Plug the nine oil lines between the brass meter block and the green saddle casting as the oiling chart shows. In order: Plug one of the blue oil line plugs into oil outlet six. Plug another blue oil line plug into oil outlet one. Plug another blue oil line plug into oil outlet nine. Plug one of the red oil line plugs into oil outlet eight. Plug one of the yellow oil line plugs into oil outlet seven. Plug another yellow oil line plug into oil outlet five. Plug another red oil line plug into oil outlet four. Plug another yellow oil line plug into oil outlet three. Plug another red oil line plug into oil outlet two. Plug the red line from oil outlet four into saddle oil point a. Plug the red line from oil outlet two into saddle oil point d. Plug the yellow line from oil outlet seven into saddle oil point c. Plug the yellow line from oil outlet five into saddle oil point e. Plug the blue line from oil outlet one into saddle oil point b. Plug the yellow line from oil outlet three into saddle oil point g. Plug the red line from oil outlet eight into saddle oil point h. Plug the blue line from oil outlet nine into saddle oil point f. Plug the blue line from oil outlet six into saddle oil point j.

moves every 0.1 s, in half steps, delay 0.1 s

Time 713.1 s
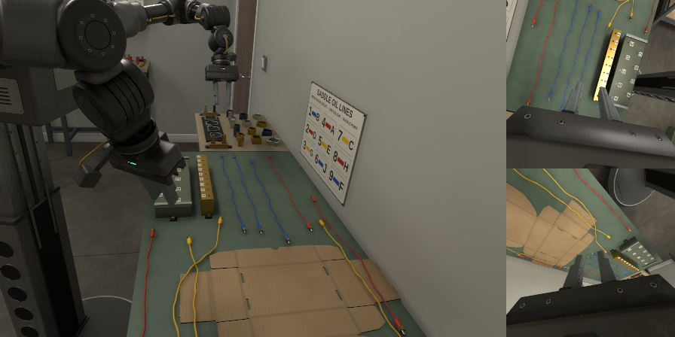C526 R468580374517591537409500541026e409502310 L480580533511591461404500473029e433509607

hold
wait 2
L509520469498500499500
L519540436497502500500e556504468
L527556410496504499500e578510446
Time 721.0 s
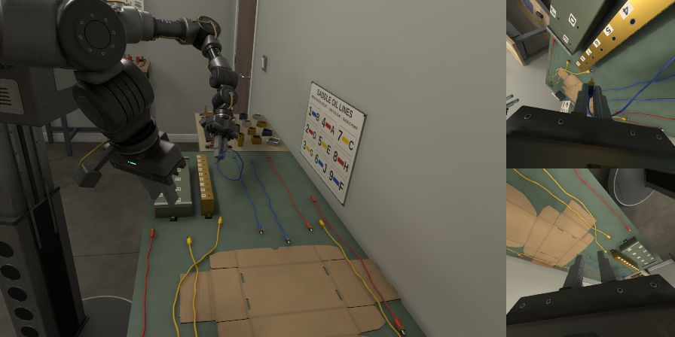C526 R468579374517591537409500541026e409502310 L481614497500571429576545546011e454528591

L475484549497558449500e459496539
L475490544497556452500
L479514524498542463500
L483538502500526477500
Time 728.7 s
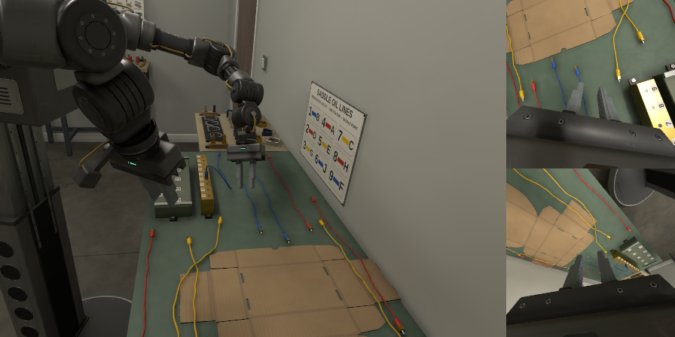C526 R468580374517591537409500541026e409502310 L506624464507585447405522522027e473545554

L534518460501440531500
L535524459500452523500e508516438
L531528463500472513500
L525526471
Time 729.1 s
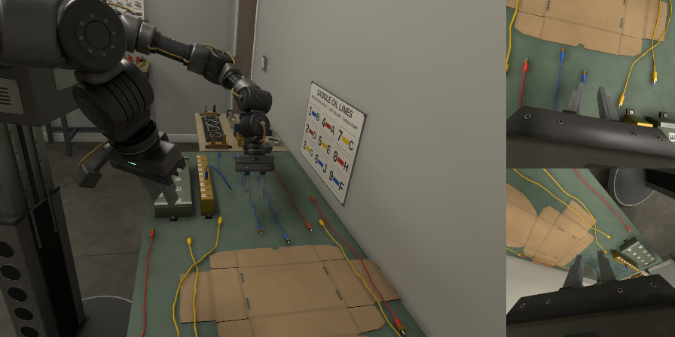C526 R468580374517591537409500541026e409502310 L513628455509586451402500482027e475550541

L518520481500498500500
L510510490
L502504497
hold
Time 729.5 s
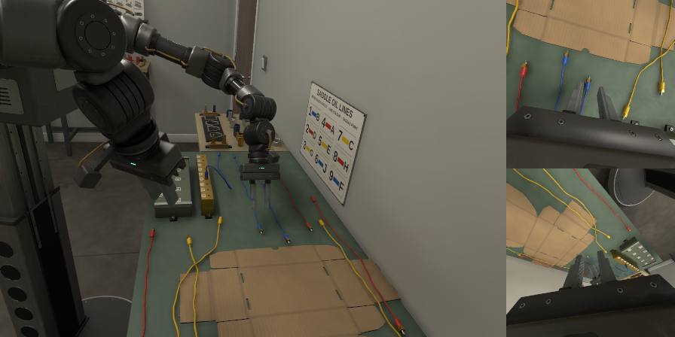C526 R468580374517591537409500541026e409502310 L517632451510587451402499480027e475551533

L500500500
hold
L500500500498500499500
L501510498491500498500
L501522496484500498500
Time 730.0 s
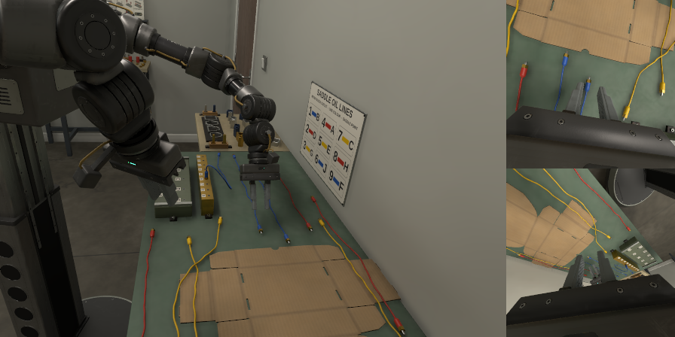C526 R468580374517591537409500541026e409502310 L517632451510586450402500480027e475552533

L501530496478502496500
L502536494474502495500
L502542494474500495500
L502544494478500496500
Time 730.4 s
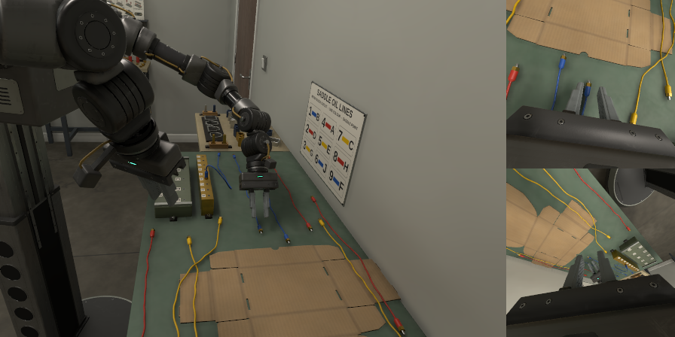C526 R468580374517591537409500541026e409502310 L517640449512576436402499481027e472560537

L500538497487500497500
L500526497
L500514500
L500508500
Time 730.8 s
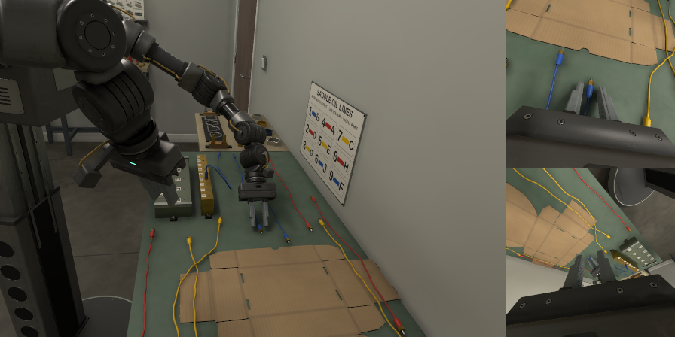C526 R468580374517591537409500541026e409502310 L517647449513570430402499481027e468568536

hold
hold
L500500500500500500473
hold
hold
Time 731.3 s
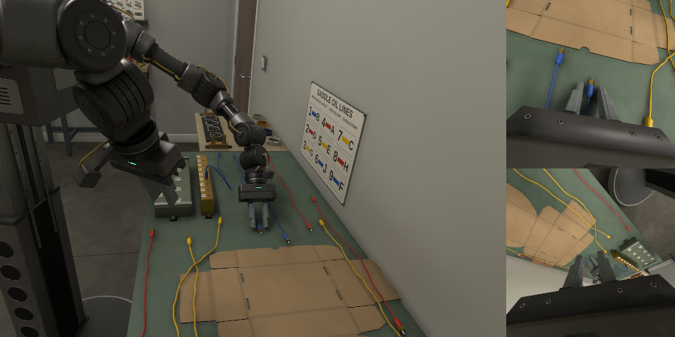C526 R468580374517591537409500541026e409502310 L517647449513570430402499481027e468569536

hold
hold
hold
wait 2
L499464502
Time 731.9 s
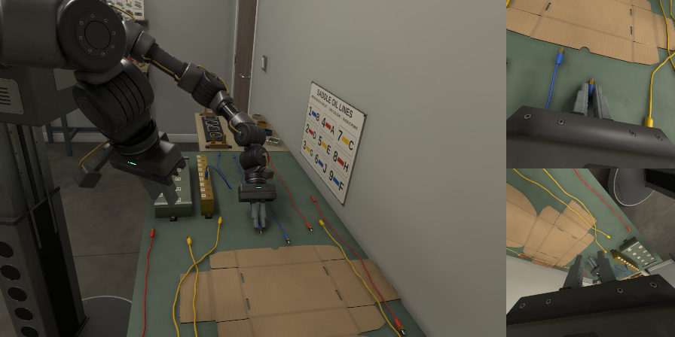C526 R468580374517591537409500541026e409502310 L517647449513570430402499481011e468569536

L494426508501504496500
L479414540506520477500e510448584
L458426574510538457500e500438614
L443446595511550447500
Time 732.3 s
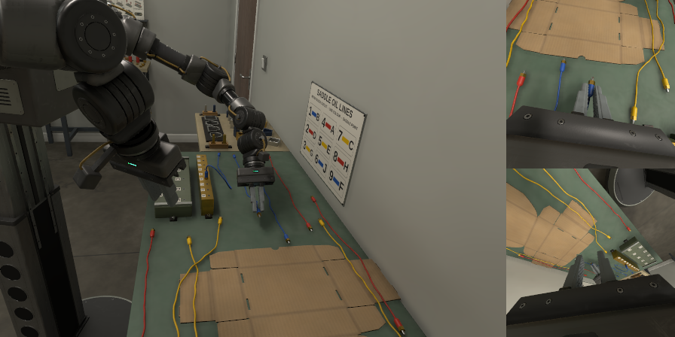C526 R468580374517591537409500541026e409503310 L514633454515571431401512491011e469562546

L437464606513556441500
L437474606516558441500
L437474606517558440500
L439474604517558440500
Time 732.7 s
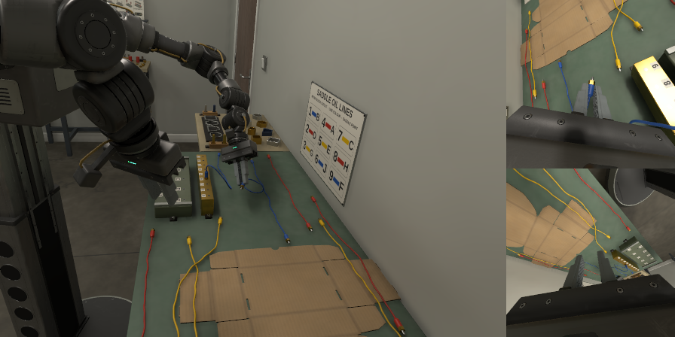C526 R468580375517591537409500541026e409503310 L501625477519571432421552532011e463551572

L439472604518558441500
L439472604519556444500e430454590
L437472606518556441500e417458587
L437474606518558441500e407458582
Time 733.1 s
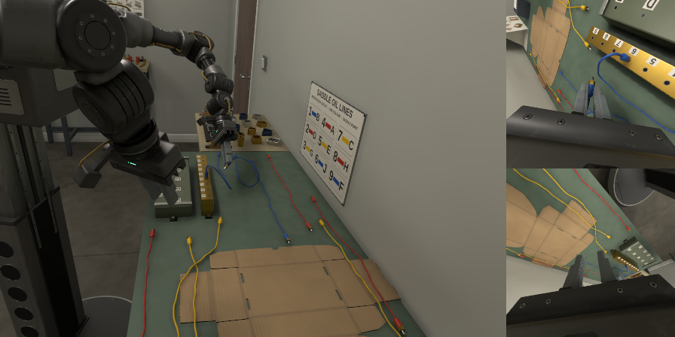C526 R468580374517591537409500541026e409503310 L488619500522572434471570566011e449542594

L439474604521558440500e398464575
L439472604523556442500e387466569
L439474604522556443500e382464560
L439472604523558442500
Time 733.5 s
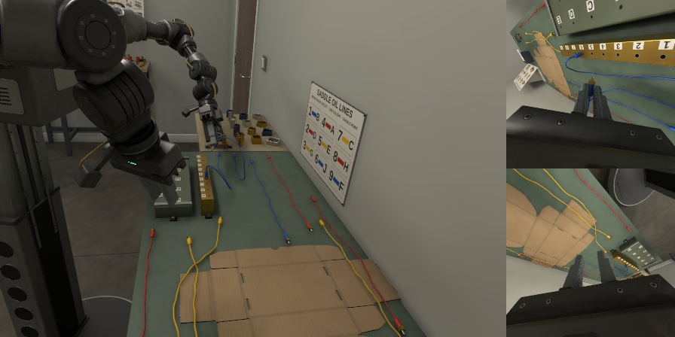C526 R468580374517591537409500541026e409503310 L474613523526571435531557576011e426533611

L440472606526558441500
L440476603526556444500
L443482595524552447500
L459508565519542459500
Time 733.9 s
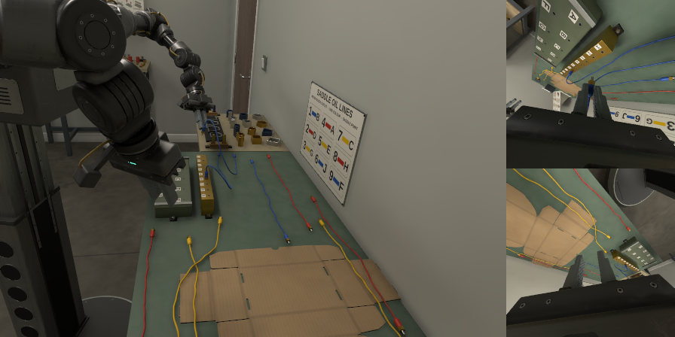C526 R468580374517591537409500541026e409502310 L461607546530571437579519559011e398526620

L481536528513528474500
L496542505505514487500
L504530495
L504516495
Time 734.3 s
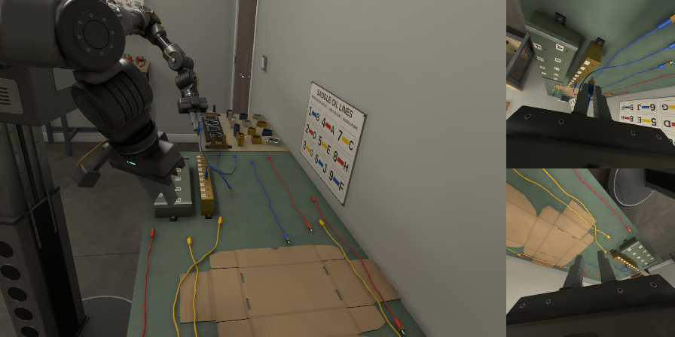C526 R468580374517591537409500541026e409502310 L456613552531571436590500545011e390525621

L500508497
hold
L498500499
hold
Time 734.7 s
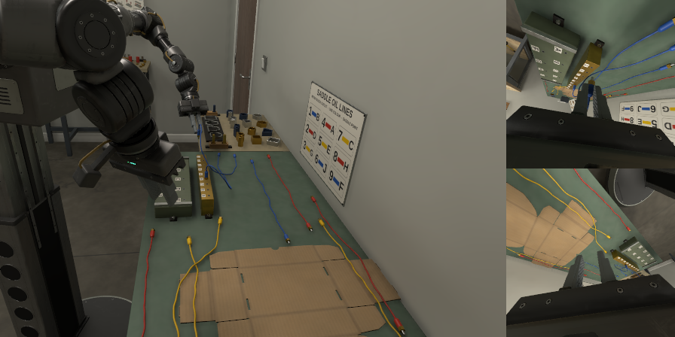C526 R468579374517591537409500541026e409502310 L456615551532571437589500545011e392526621

hold
hold
L507500485
L515502468
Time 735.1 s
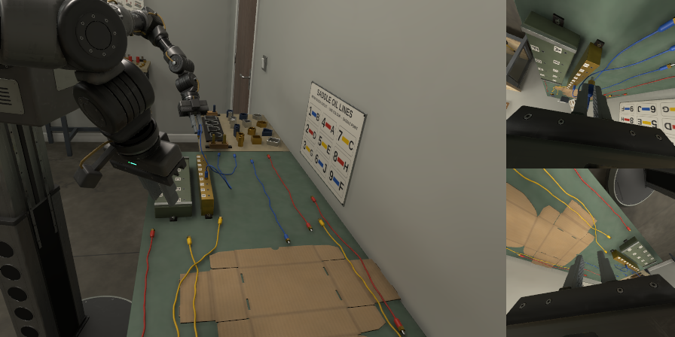C526 R468580374517591537409500541026e409502310 L457615551532571437589500545011e392526620

L522506456
L525510451
L521528460
L513544474
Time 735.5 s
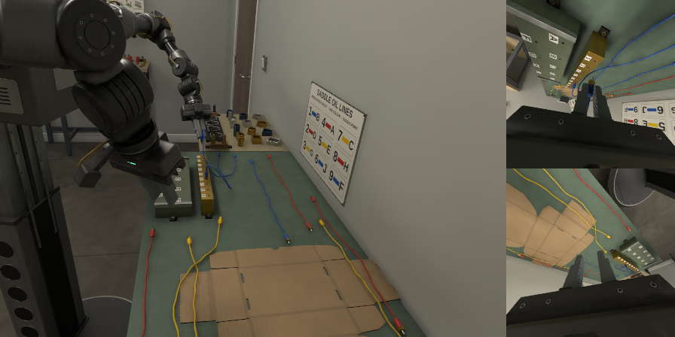C526 R468580374517591537409500541026e409502310 L462617541531571436589500545011e401528619

L506546489
L500538497
L499526502
L499516502
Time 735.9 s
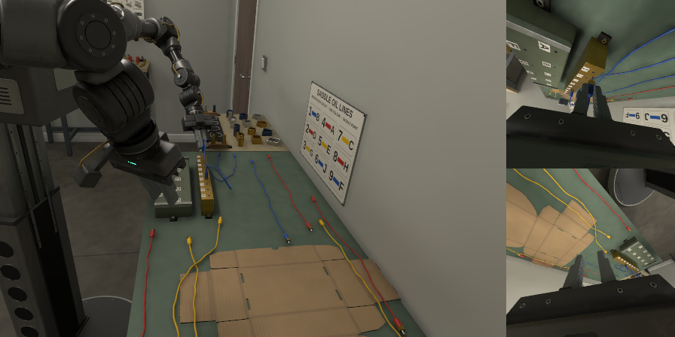C526 R468580374517591537409500541026e409502310 L463626539531571436589501545011e410533617

L498510499
L500508497
L500508500
L500508500
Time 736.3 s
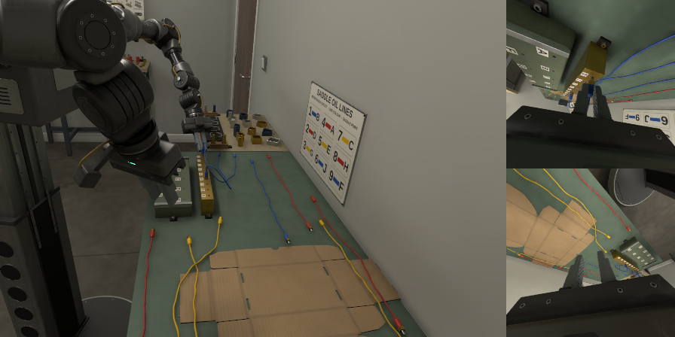C526 R468580374517591537409500541026e409502310 L463628539532571437589500545011e411534617

hold
hold
L502506501
L502510501
L500514500
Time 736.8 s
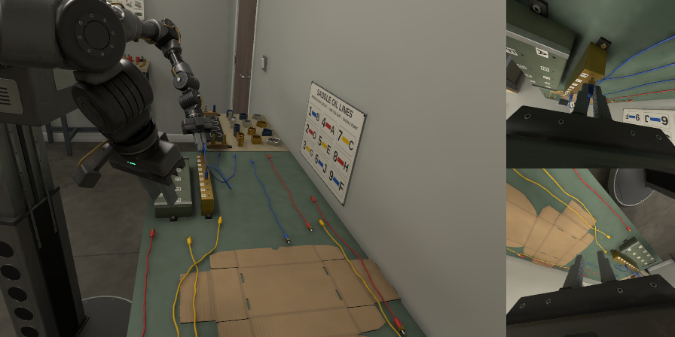C526 R468580374517591537409500541026e409502310 L463629539532570436589500545011e411535616

L502516501
L500520503e517502495
L500522503e518506494
L500520503
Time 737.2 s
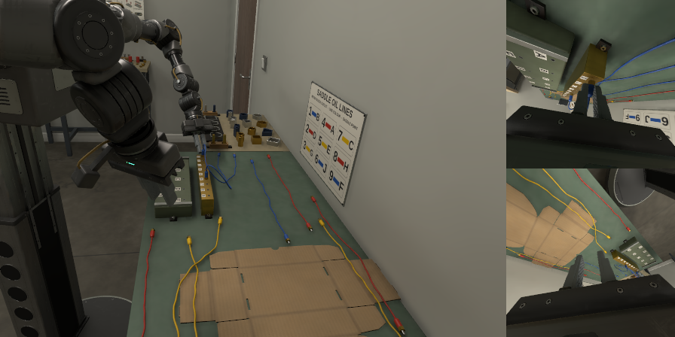C526 R467580374517591537409500541026e409503310 L463630539532569436589500545011e413535616

L500522503
L500526503
L503502502502500501500
L502502501505500504500
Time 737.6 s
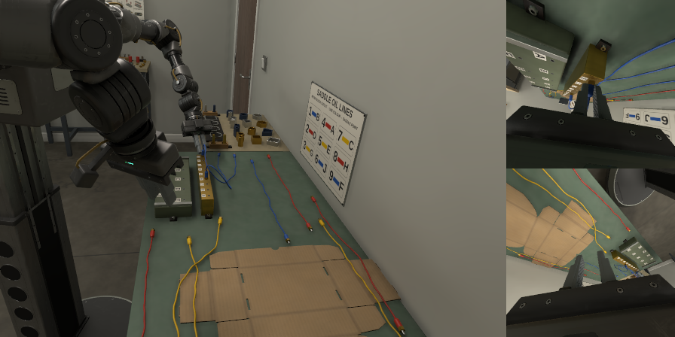C526 R467579374517591537409500541026e409503310 L463630539533568435589500545011e413536616

L502502501503500502500
L502502501
hold
hold
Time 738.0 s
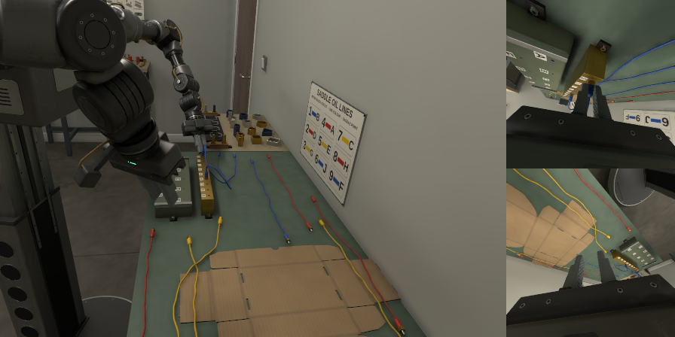C526 R468579374517591537409500541026e409503310 L463630539532570436590500545011e413535616

L500502503504500501500
L500500503
hold
hold
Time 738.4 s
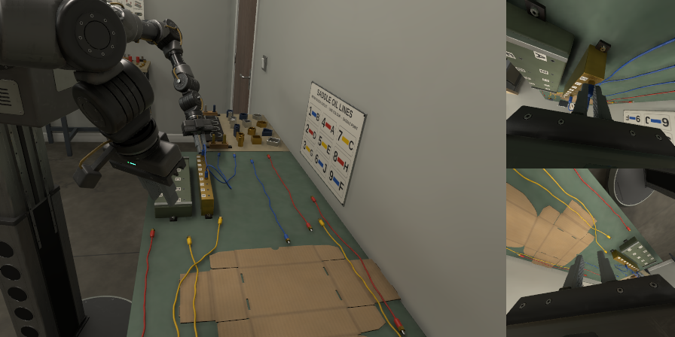C526 R468580374517591537409500541026e409503310 L463630539531571437590500544011e413535616

L500500503500498500510
L500500503500498500509
hold
hold
L499496502
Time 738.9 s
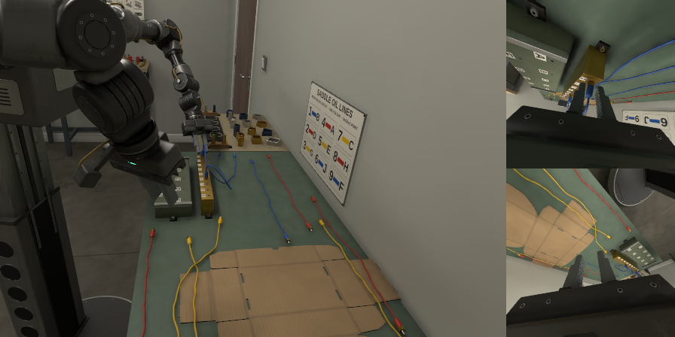C526 R468580374517591537409500541026e409503310 L463630539532571437589500545020e412535616

L490472515
L484444530500500500505
L485412529
L489394517500500500507
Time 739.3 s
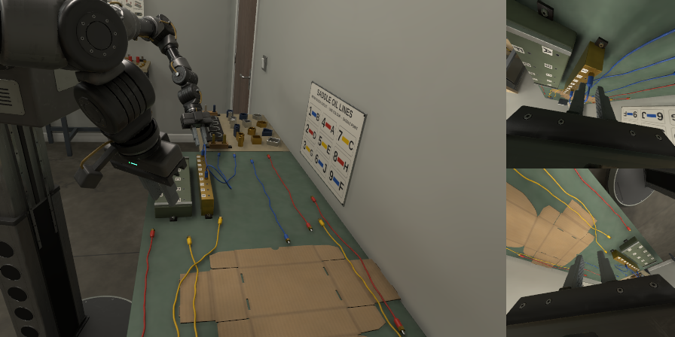C526 R468580374517591537409500541026e409503310 L461622543532571437589500545020e406531618

L495408506
L499432502
L503464500
L503488500
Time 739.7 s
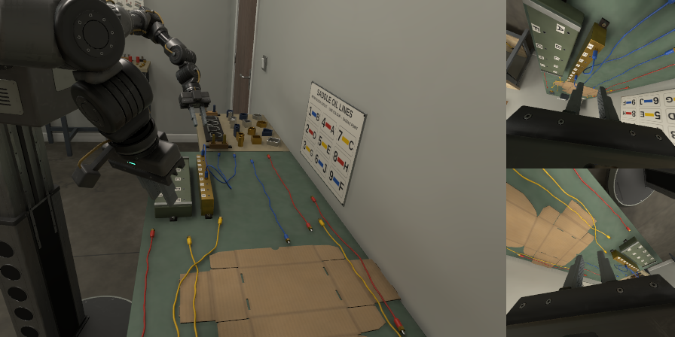C526 R468580374517591537409500541026e409503310 L460604545533571437589499545027e392525621

hold
hold
B500500499
B500500490
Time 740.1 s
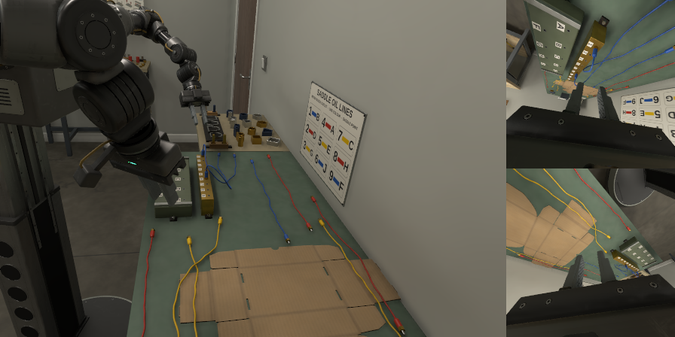C526 R468580374517591537409500541026e409503310 L460603545532571437589500545027e391525621

B500500473
R500502497 B500500455
L501498496 B500500445
R497500495 L499498494502502501500 B500500441
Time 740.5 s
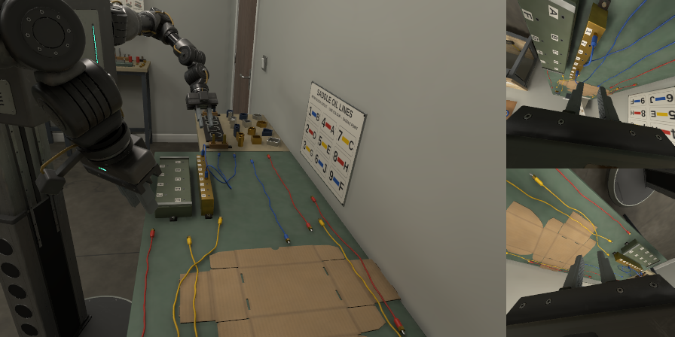C526 R459580365521591535413500550026e398503307 L467604536526571434593500536027e403525618

B500500446
L500500500500500500500 B500500457
B500500474
R503500505 L501502506
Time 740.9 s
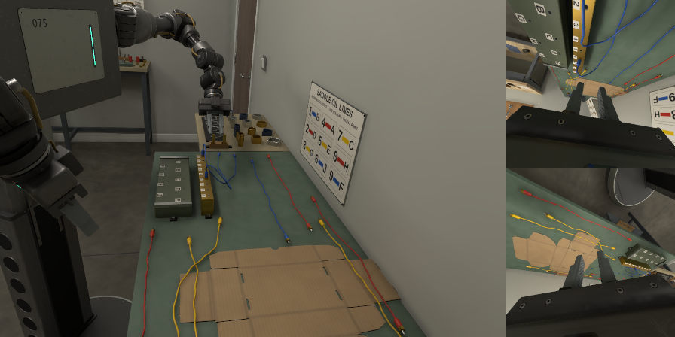C526 R443580351526591532422500562026e372503303 L477603518515571431598500521027e428525609

R503500505 L499502507
hold
hold
hold
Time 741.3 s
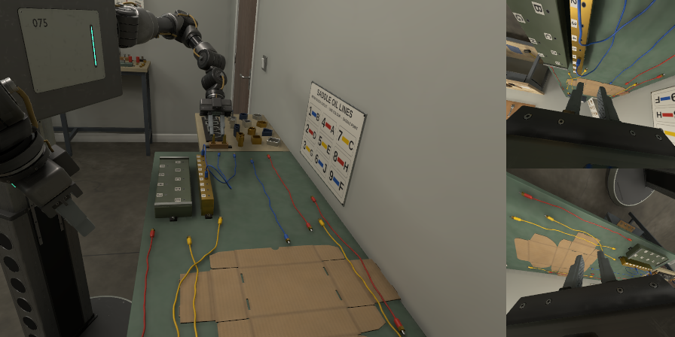C526 R443580351526591532422500563026e370503303 L477604518515571431598500521027e430525608

L512504481499484514500
L527512465497466533500
L538518451495454545500
L547520443495444552500
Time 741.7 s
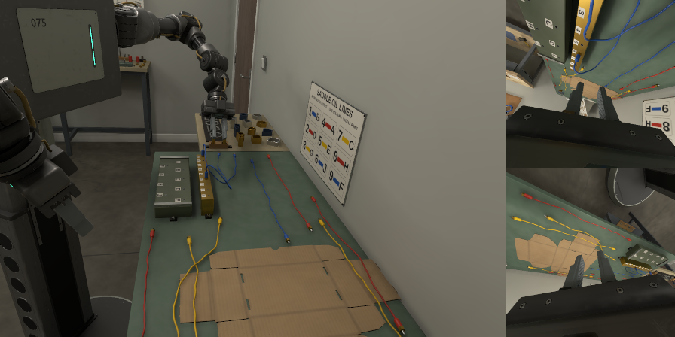C526 R442580351526591532422500563026e370503303 L481605513515572432591516537027e436526606

L548520439495442555500
L545518439495440555500
L544518441496438553500
L546518442498438552500
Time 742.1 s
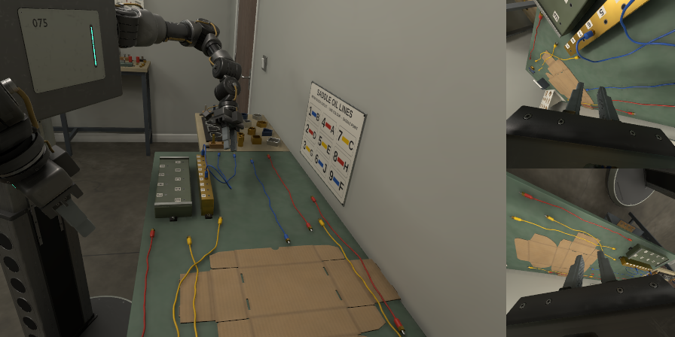C526 R443580351526591532422500563026e370503303 L491610500513576436553549569027e454530597

L547520440496436550500e570508440
L547520440496436550500e566508435
L547518440496436550500
L544520441496436550500
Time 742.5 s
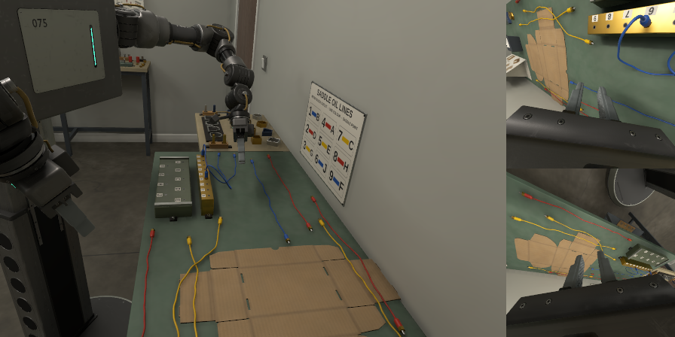C526 R443580351526591532422500563026e370503303 L502614487513579440494561579027e469533583

L546520442497434549500
L547518440499434547500
L547518440497434546500
L547520440497432546500
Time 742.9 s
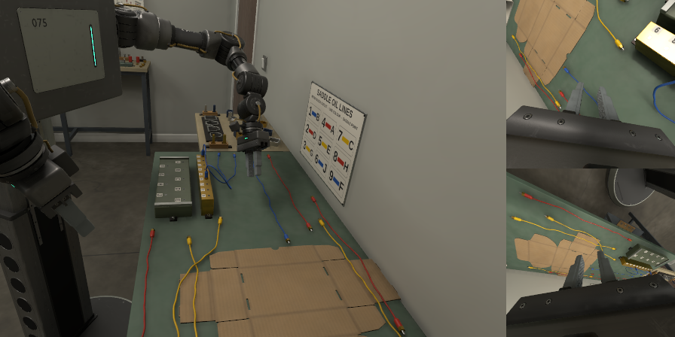C526 R442580351526591532422500563026e370503303 L512618473511582444437550560027e480537567

L546520442498432544500e534518420
L544518441498432544500e530518419
L547518437497430543500e527524414
L549522437498432542500e522524410
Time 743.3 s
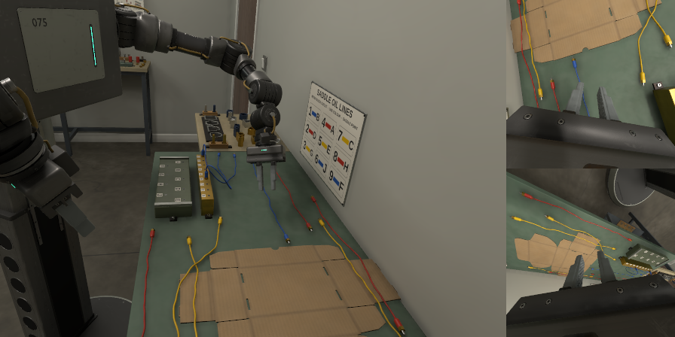C526 R442580351526591532422500563026e370503303 L522623460510585448404522516027e488542551

L549526437499446530500
L548532436500462520500
L539530447500480510500
L528522464500494503500
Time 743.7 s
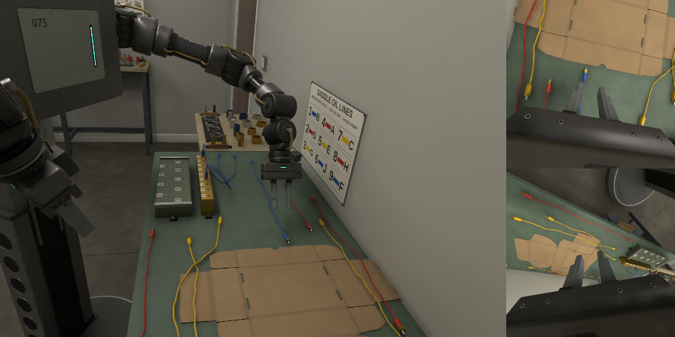C526 R442580351526591532422500563026e370503303 L533629446510586451402500481027e491547530

L519514479
L510508490
hold
hold
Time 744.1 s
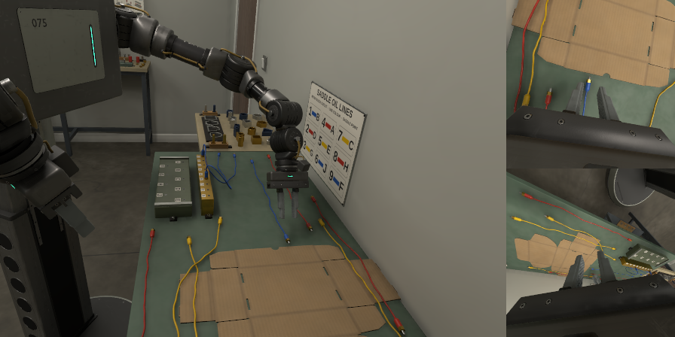C526 R442580351526591532422500563026e370503303 L536632442510587451402500480027e492549520

L500500500
hold
hold
hold
L501510498493500499500
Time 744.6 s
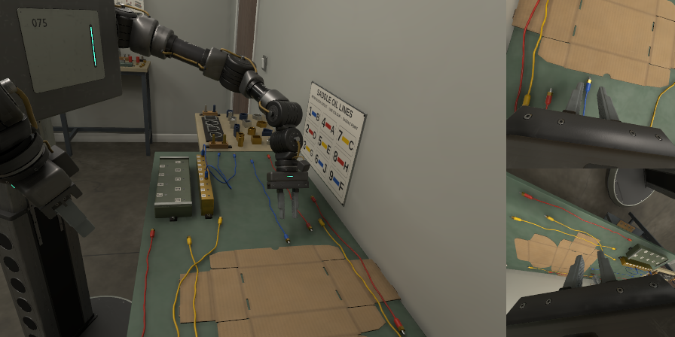C526 R442580351526591532422500563026e370503303 L536632442510587451402500480027e492549520

L501522496484500498500
L501532493478502496500
L502534491474502495500
L503542492474502495500
